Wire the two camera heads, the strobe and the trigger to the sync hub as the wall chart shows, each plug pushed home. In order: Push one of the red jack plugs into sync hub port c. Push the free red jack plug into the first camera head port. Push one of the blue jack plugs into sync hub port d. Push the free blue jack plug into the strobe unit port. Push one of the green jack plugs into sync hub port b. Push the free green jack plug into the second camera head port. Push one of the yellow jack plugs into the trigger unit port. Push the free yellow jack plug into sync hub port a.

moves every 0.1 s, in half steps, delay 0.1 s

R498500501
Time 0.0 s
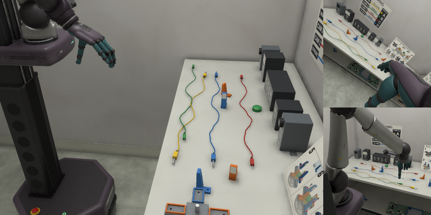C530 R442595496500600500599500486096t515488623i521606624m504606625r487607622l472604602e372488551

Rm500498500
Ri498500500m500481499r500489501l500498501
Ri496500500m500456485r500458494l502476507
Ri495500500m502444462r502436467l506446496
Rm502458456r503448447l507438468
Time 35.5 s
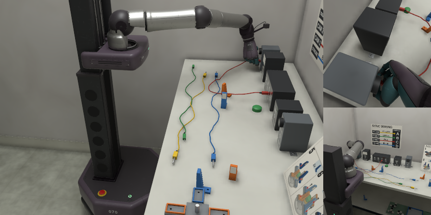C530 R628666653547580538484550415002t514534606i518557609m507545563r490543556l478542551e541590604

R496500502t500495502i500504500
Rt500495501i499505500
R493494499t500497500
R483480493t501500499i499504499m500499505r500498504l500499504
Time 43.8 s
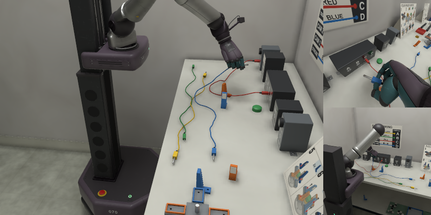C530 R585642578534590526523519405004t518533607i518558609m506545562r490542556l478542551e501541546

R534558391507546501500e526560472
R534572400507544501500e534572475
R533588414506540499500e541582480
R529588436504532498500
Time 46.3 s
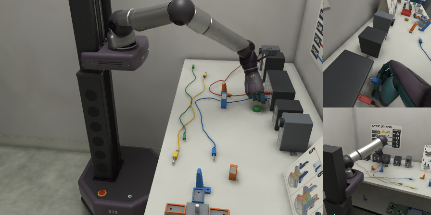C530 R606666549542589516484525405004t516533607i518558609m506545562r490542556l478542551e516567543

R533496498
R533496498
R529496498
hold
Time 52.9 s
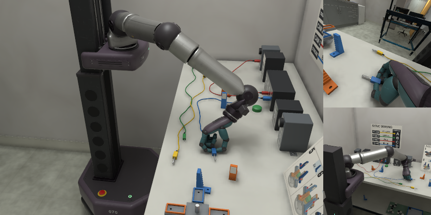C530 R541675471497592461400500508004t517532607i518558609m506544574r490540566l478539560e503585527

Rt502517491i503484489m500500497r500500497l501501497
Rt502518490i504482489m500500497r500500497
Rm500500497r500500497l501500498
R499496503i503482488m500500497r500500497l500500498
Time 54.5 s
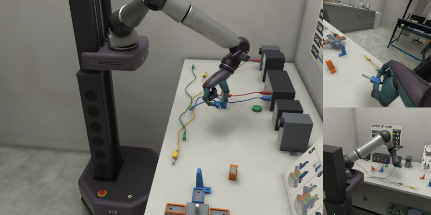C530 R546643503509592461402500478004t518533607i518558609m506545563r490542556l478542551e495551534

R530468636501466502500
R532472635500466500500e521470539
R535476636502464499500
R537482635502464499500
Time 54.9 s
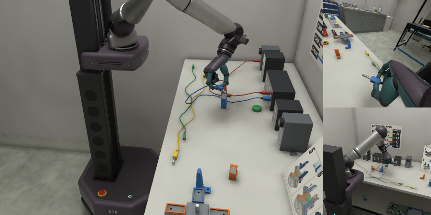C530 R552638526516592464409500459004t518533607i518558609m506545563r490543556l478542551e497543541

R540486633500464500500
R542490632500462500500
R545494633500462500500
R545496633500462500500e551508548
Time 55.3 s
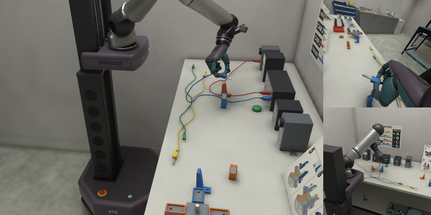C530 R559636548523592468419500441004t518533607i518558609m506545563r490543556l478542551e503541548

R546498632500464500500
R548502631500464500500
R552504629502464499500
R553508628502464499500
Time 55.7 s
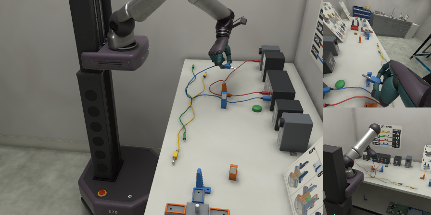C530 R568636570529592474434500425004t518533607i518558609m506545563r490543556l478542551e512542557

R557510626500464500500
R560512624500464500500e559536568
R565518620500466500500e558542569
R569522615502466499500e554548571
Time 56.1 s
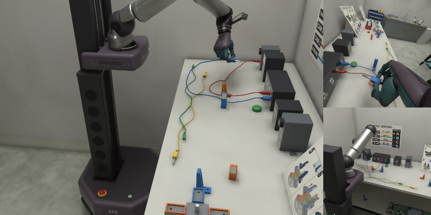C530 R578638591534592480450499413004t518533607i518558609m506545563r490543556l478542551e521547568

R577530609501468497500
R584536600501468497500
R585550590499470498500
R587564580500472500500
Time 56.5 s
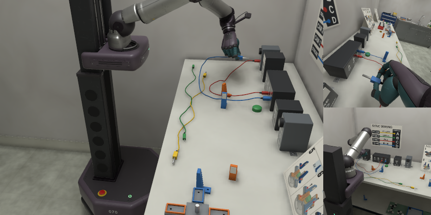C530 R591643609537592487467500406004t518533607i518558609m506545563r490543556l478542551e530555580

R579584566500474500500
R570598549502476499500
R550594530501482497500
R531578515
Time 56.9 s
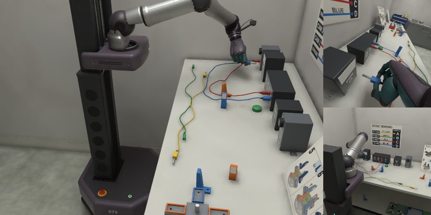C530 R605657621538592492481500402004t518533607i518558609m506545563r490543556l478542551e537568592

R515554503
R506532499
hold
R499504498
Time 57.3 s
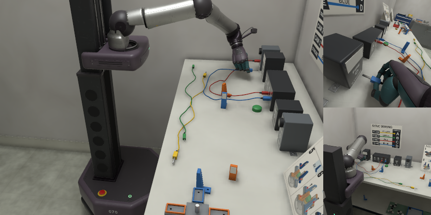C530 R608666622539592493484500401004t518533607i518558609m506545563r490543556l478542551e539576596

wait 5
R498498496
R497498495
hold
hold
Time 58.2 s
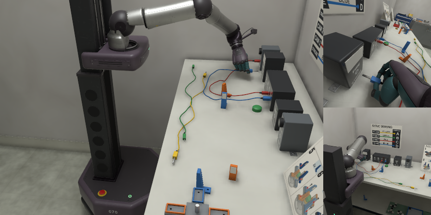C530 R608667622539592494484500401004t518533607i518558609m506545563r490543556l478542551e539576596

hold
R509496495
R521494493500498500500
R527494492
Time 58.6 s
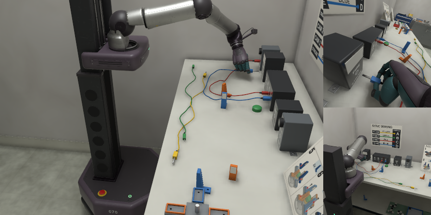C530 R609666621539592494484500401004t518533607i518558609m506545563r490543556l478542551e539576596

R526496493
R521496493
R519498494t500517490i504481486
R524498494
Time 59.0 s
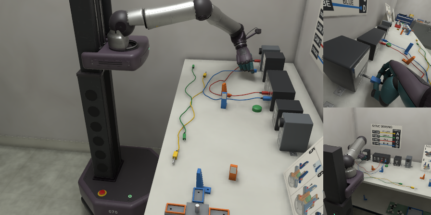C530 R613666620539592494484500401004t518533607i518558609m506545563r490543556l478542551e540578597

R527498495
R529496495
R529494495
R529496495
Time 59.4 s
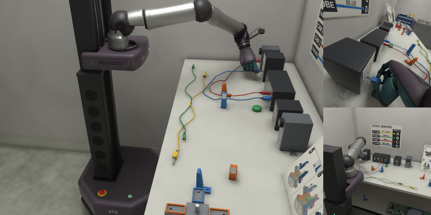C530 R617666620539592494484500401004t517533607i519558609m506545563r490543556l478542551e540580598

R528496494
R531496495t505517491
R533496494
hold
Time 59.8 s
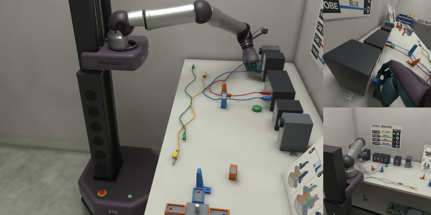C530 R621666619539592494484500401004t514533607i519558609m506545563r490543556l478542551e540582600

R513496495
Rt505518490i503482488
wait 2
R504498498t503509496i502490495
R497500499t501500500i500499500
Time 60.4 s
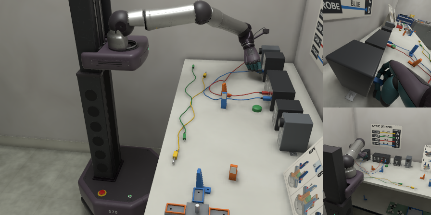C530 R622666619538592494484500401004t514533607i519559609m506545563r490543556l478542551e541584601

Rt500497501i499502500
R497500499t500495501i499504500
Rt501494500i499507499m500499503r500499502l500499501
R493496499t502498499i500503499m500499505r500498503l500500503
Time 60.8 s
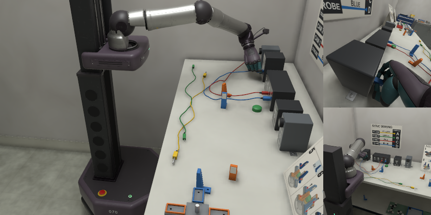C530 R622666619539592494484500401009t514530607i518562609m506545563r490543556l478542551e541583601

R478478494t502497499i499505499m500500506r500498506l501498505
R460460485500502500500m500500506r500500504l500499503
R432452466500510500500t501498500m500500506r500500503l500500503
R408454447500520500500t501500500r500500502l500500502
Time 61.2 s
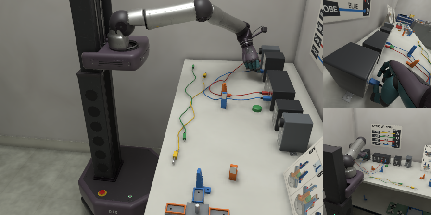C530 R619663618539592494484500401015t516526606i518567608m506544570r490541561l478540556e540580598

R394466430500528500500m500500503r500500502
R386478420500532500500r500500502
R385488414501534502500r500500502l501500501e474458418
R386494411501536502500r500500502e472466419
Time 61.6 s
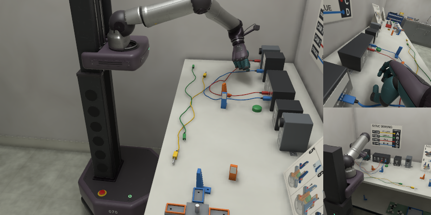C530 R602657607538592488470500405015t517526606i517568608m506544574r490541564l478540558e537568587

R387498409501538502500r500500502
R391498407500540500500l500499501
R391500404500542500500
R395498402500544500500
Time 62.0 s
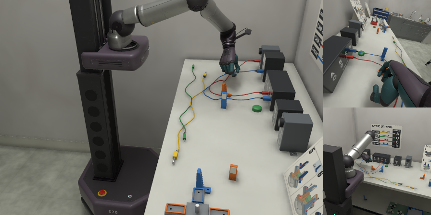C530 R584657592535592480450501413014t517526606i517568608m506544574r490541566l479540559e532562573

R397500401501544502500
R400500399501546502500
R401500397501546502500e449480427
R403498396499546503500e447484427
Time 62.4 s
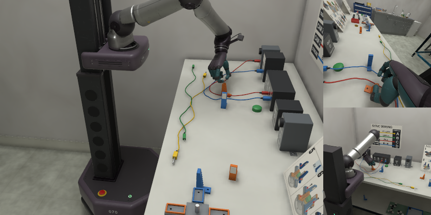C530 R567657575529592473430501428014t517526606i517568608m506544574r490541566l478539559e524557562

R405500392499546503500
R408500393500546500500
R409502390500544500500
R411504389500544500500
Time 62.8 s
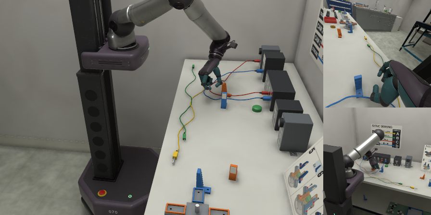C530 R551657557521592466414501449014t517526606i517568608m506544574r490541566l478539559e515554550

R414506387501544502500e431492440
R418508385500542500500e430496442
R421510383500542500500e432502446
R425514382500540500500e434504449
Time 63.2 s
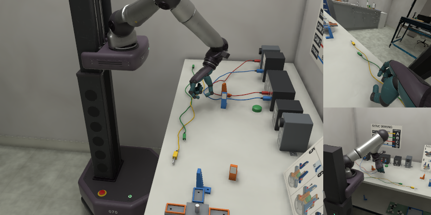C530 R537658538512592462404500471014t517526606i517568608m506544574r490541566l478539559e503552539

R428518380500538500500e439510454
R433522377500536500500e441518454
R436526378500534500500
R440524380500530500500
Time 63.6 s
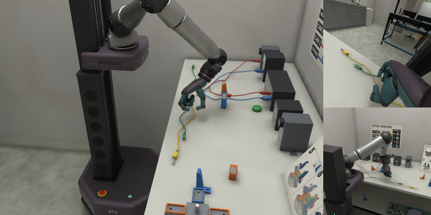C530 R525662518503592461400500493014t517526606i517568608m506544574r490541566l478539559e492553531

R450522400500524500500
R464516424500518500500
R477510453
R487504475
